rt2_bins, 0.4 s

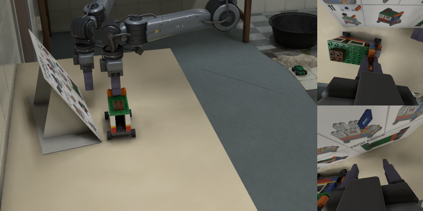R 242 -189 87, 0 0 -100, -74 -67 0, 70. L 296 -21 124, 0 0 -100, -74 -67 0, 14. Base. Camera 1465 940 925, -72 -49 -50, -55 84 -3

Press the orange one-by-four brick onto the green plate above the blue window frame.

0 128 128 128 128 128 128 64 126 130 122 128 128 128 255 128 128 128
